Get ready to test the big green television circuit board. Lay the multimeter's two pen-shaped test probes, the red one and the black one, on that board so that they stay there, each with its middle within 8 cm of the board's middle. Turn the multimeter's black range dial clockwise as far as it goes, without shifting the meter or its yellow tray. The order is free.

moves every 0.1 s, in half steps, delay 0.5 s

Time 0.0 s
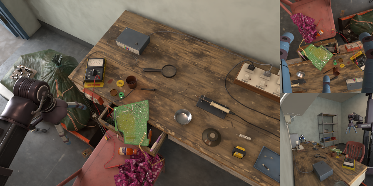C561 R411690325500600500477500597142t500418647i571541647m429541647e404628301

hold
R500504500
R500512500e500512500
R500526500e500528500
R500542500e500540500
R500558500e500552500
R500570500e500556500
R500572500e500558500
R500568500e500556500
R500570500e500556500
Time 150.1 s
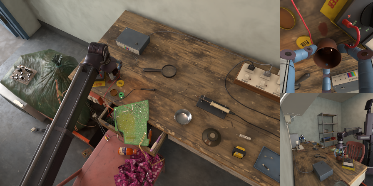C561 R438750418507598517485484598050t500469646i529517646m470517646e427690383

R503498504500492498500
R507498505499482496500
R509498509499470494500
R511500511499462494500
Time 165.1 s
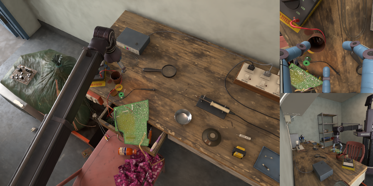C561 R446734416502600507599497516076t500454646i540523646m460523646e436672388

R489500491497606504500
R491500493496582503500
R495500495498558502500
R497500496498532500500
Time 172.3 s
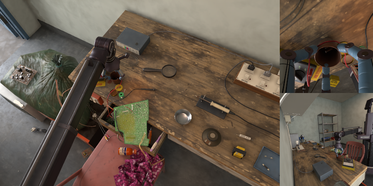C561 R441750412500600500492500400050t500471646i530517646m469517646e434688389

R502500518506488497500
R503498520508478497500
R503498520508470497500
R505498520507464495500
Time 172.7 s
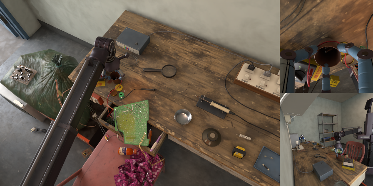C561 R441750413500600500492500400050t500471646i530517646m469517646e434688389

R504498516505458495500
R504498512503456496500
R503498510503454496500
R503498508501454494500
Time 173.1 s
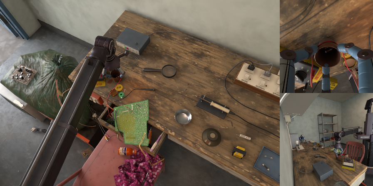C561 R442749416501600504500504400050t500471646i530517646m469517646e433688390

R503498506501454494500
R503498506501454494500
R503498506501454496500
R503498506501452496500
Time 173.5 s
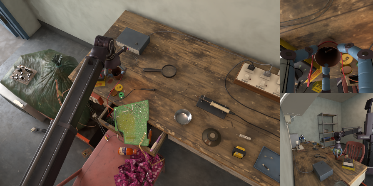C561 R442749419503600507524506403050t500471646i530517646m469517646e433688390

R503498504501452496500
R503498504501454494500
R503498504501454494500
R503498506501454494500
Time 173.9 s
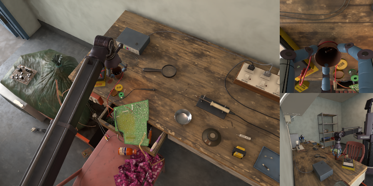C561 R443749420504600509550506413050t500471646i530517646m469517646e433688391

R503498506499454494500
R505498505499454494500
R505498505501454492500
R504500503501454492500
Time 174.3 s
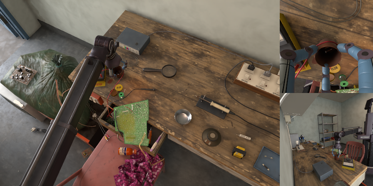C561 R443749421504599511572504430050t500471646i530517646m469517646e433688390

R504500503501454492500
R504500503499454494500
R505498505499454494500
R504498503499454494500
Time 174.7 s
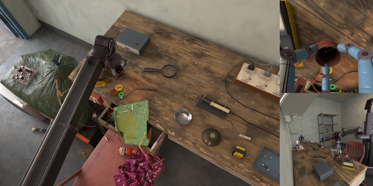C561 R443749422505599512588501453050t500471646i530517646m469517646e433688391

R503498504501454492500
R503500504501458492500
R504500503501462494500
R503500504499470494500
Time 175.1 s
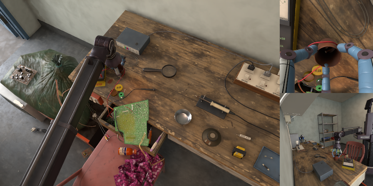C561 R444749422505599513598498478050t500471646i530517646m469517646e433688390

R502498502499478496500
hold
hold
hold
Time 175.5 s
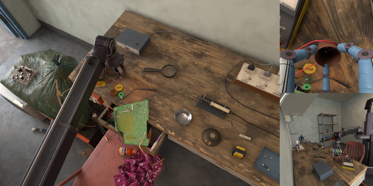C561 R445749423506599515600493504050t500471646i530517646m469517646e434688390

hold
R502500500500492498500
R504500501500482498500
R504500501499470494500
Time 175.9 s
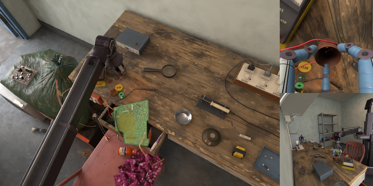C561 R445749424506599515598491517050t500471646i530517646m469517646e434688390

R504500503499462494500
R505500505499456492500
R507498505499454492500
R507498505499454490500
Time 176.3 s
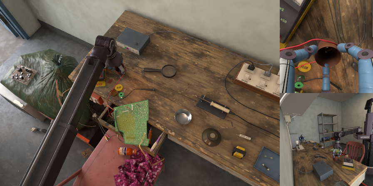C561 R445749424506599516598491519050t500471646i530517646m469517646e434688390

R507498505501454490500
R505498505501454490500
R507500505499454492500
R507498505499456490500
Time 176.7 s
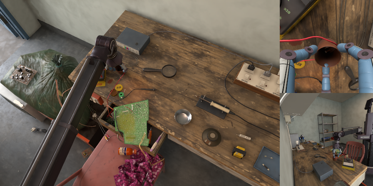C561 R446749424506598516591487540050t500471646i530517646m469517646e434688390

R507498505499456490500
R505498505499456490500
R505498505499454490500
R507498505499454490500
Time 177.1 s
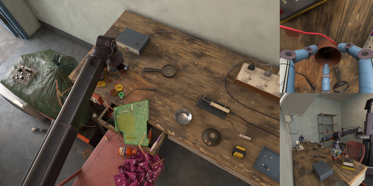C561 R447748425507598518576483563050t500471646i530517646m469517646e435688390

R507498505499454490500
R507498505499454490500
R507498505499454490500
R507498505500456488500
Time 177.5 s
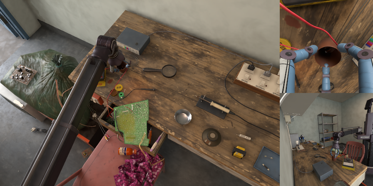C561 R448748426508598519556480581050t500471646i530517646m469517646e435688390

R507498505500456488500
R507498505498456488500
R507498505498454488500
R507498505498454488500
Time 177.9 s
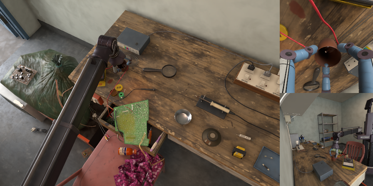C561 R449748427508597521530478593050t500471646i530517646m469517646e436688391

R506498503498456488500
R506498503498458488500
R506498503499462490500
R506498503499470492500
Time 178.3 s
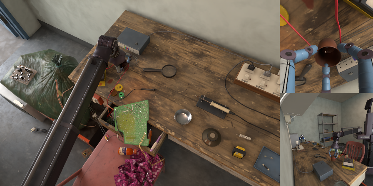C561 R450748428509597522503477597050t500471646i530517646m469517646e437688390

R504498501499480494500
hold
hold
hold
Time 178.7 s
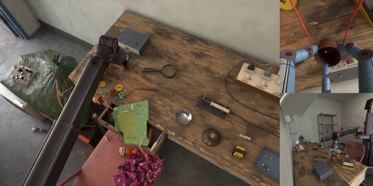C561 R451747429510597524477479595050t500471646i530517646m469517646e437688390

hold
hold
R500498502500490498500
R502498502499482494500
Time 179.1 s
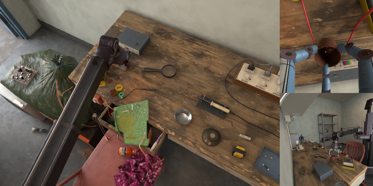C561 R452747429510596525465480592050t500471646i530517646m469517646e438688390

R504498503499470492500
R504498503498462488500
R505498505498456488500
R505498505498454486500
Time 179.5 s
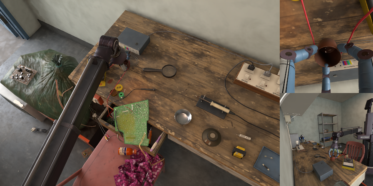C561 R452747429510596525465480592050t500471646i530517646m469517646e438688390

R505498505498454486500
R507498505498454484500
R507498505498454484500
R505498505498454484500
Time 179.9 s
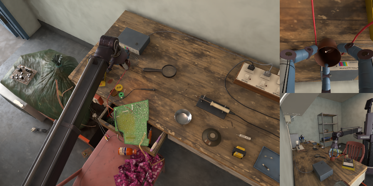C561 R453747430511596526448483584050t500471646i530517646m469517646e438688390

R505498505498454486500
R505498505498454486500
R504498503498454484500
R503498504498456484500
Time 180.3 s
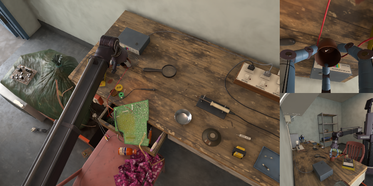C561 R453747431511595528426489567050t500471646i530517646m469517646e438688390

R503498504498456484500
R503498506498456484500
R505498505498454484500
R505498505498454482500
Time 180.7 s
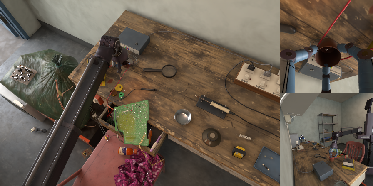C561 R454746432512595529410497544050t500471646i530517646m469517646e439688390

R505498505498454482500
R503498506498456482500
R503496506498458484500
R503496504498462486500
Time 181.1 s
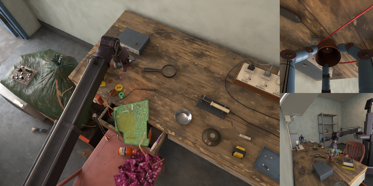C561 R455746433513594531402507519050t500471646i530517646m469517646e439688390

R503498504496472488500
R502498502497482492500
R500500500498496498500
R497500496501510504500
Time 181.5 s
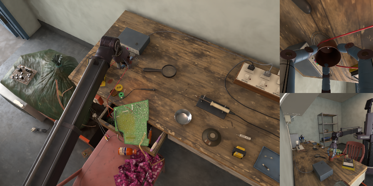C561 R455746434514593533402517492050t500471646i530517646m469517646e439688390

R495502493499524510500
R492504489500532514500
R492506487498536516500
R492506487498538516500
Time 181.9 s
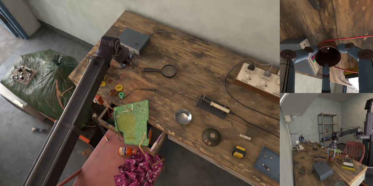C561 R456745434514593534406523477050t500471646i530517646m469517646e439688390

R492504489498538514500
R492504489498538514500
R492504489498536512500
R494504489500532512500
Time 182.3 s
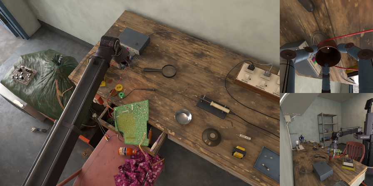C561 R455746433513594532402517489050t500471646i530517646m469517646e439688390

R495502493499524508500
R497502494499516506500
R497500496498510502500
hold
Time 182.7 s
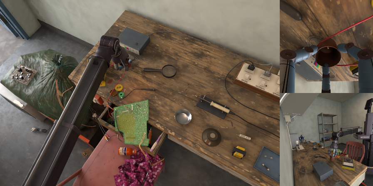C561 R453747431511595528401508511050t500471646i530517646m469517646e439688390

hold
hold
hold
hold
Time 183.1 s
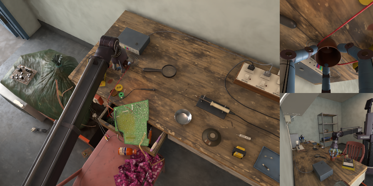C561 R453747430510596526403504525050t500471646i530517646m469517646e438688390

R500502500
R500508500e502510500
R500514500e502514500
hold
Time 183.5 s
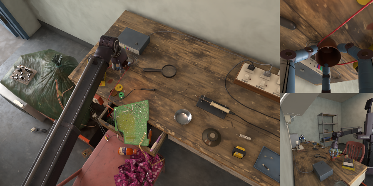C561 R452747429511596525404504526050t500471646i530517646m469517646e438688390

hold
hold
hold
Rt500504499i493496498m507496498
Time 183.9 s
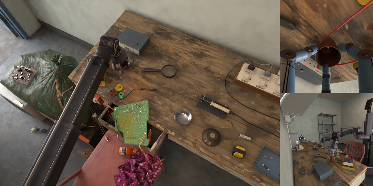C561 R452748429511596525404504526050t500471646i530517646m469517646e438688390

Rt500501500i499500500m501500500
Rt500499500i501500500m499500500
Rt500498500i501501500m499501500
Rt500498500i502501500m498501500
Rt500497500i502501500m498501500
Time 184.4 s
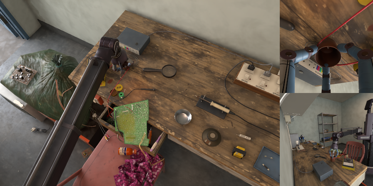C561 R452749429511596525404504526050t500471646i530517646m469517646e438690390

Rt500493500i503502500m497502500
Rm499502500
Ri500501500m501501500
Rt500498500i499500500
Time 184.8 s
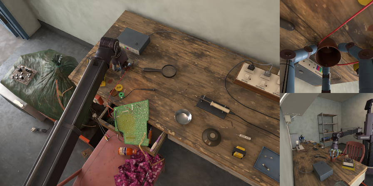C561 R452749429511596525404504526054t500469646i532518647m467518647e438690390

hold
hold
hold
Rt500495500i504503500m496502500
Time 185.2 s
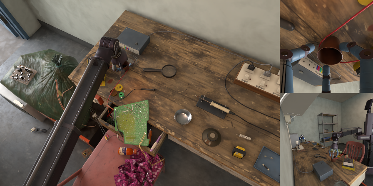C561 R452749429511596525404504526063t500462646i535520647m465520647e438690390

Rt500493500i505503500m494503500
Ri505503500
hold
hold
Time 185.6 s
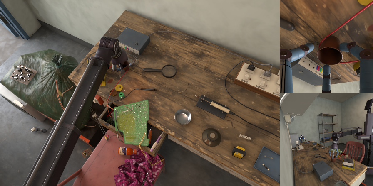C561 R452749429511596525404504526062t500461646i534520647m466520647e438690390

hold
hold
hold
hold
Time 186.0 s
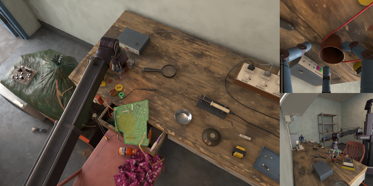C561 R452749429511596525404504526074t500455646i539522647m461522647e438690390

hold
hold
hold
hold
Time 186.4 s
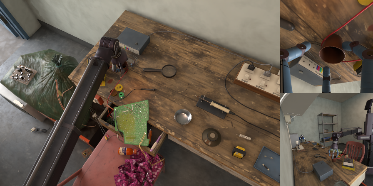C561 R452749429511596525404504526075t500454646i539523647m460523647e438690390

hold
R500500498
R497500496
R495500493
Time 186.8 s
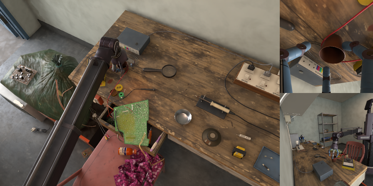C561 R452749429511596525404504526075t500454646i539523647m460523647e438690390

R495500493
R495500493
R495500493
R495500493
R495500495
R495500495
hold
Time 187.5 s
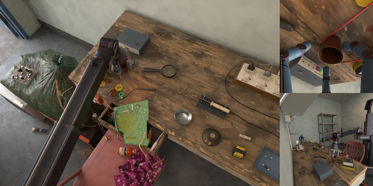C561 R452749429511596525404504526075t500454646i539523647m460523647e437690389

hold
hold
hold
R500496500
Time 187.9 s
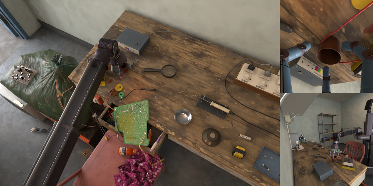C561 R451749427511596525404504526075t500454646i539523647m460523647e437690388

R500482500e502482498
R502464500e502466498
R502444500e501452496
R502434500e499444494
R500432500e499442494
R500438500e500444498
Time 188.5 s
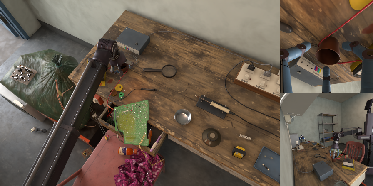C561 R451749427511596525404504526075t500454646i539523647m460523647e436690388

R500452500e502450502
hold
R500488500
hold
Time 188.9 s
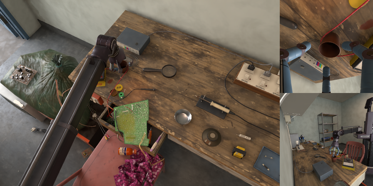C561 R451742427511596526404504526075t500454646i539523647m460523647e436683387

hold
hold
R489502481496502503500t500504500i497498500m504498500
R481506460493502505500t500509500i492495500m508495500
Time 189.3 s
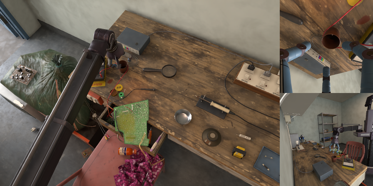C561 R451733427511596525404504526075t500454646i539523647m460523647e436674388

R467508432485504508500t500512500i490494500m511494500
R458508413481506511500t500512500i490494500m510494500
R453508401477508511500t500503499i496498499m504498499
R450508398477508511500t500506499i492495498m508495498
R453506401477508509500t500499500i499500500m501500500
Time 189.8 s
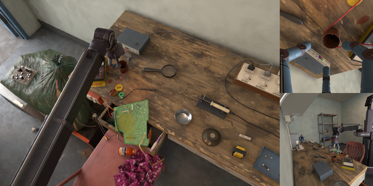C561 R451733427510596525404504526074t500455646i539523647m461522647e436674388

R458504411479508509500t500503500i496498500m504498500
R467500432483506506500t500500501i501500501m499501501
R478500453489504506500t500502500i498499500m502499500
R486500474492502503500t500505499i494496498m507496498
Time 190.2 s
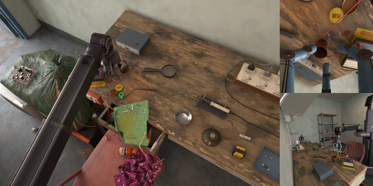C561 R444735413506599515404501529049t500468646i529517646m472516647e433674380

Rt500500501i501500500m499500500
Rt500499501i502501501
hold
Rt500499500
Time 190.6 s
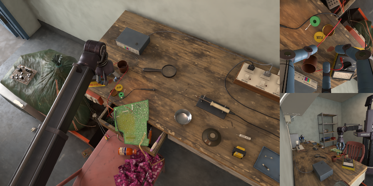C561 R437735397501600503406500534043t500470646i525515646m475514646e428674372

hold
hold
R500500498500516500500t500504500i497499500m502499501
R497500496500538500500t500509500i492496500m507497501
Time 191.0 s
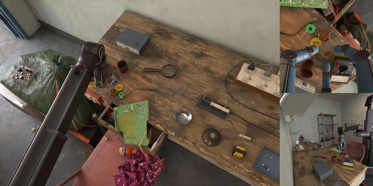C561 R435736394500600500406500534040t500471647i525514646m476514646e427674370

R497500494500564500500t500513500i489494500m510494500
R495498493500584500500t500502499i498499499m503499499
R493500491500596500500t500505498i493496497m507496497
R493500491500602500500t500503500i497498500m504498500
R493500491500602500500t500503499i497498499m503498499
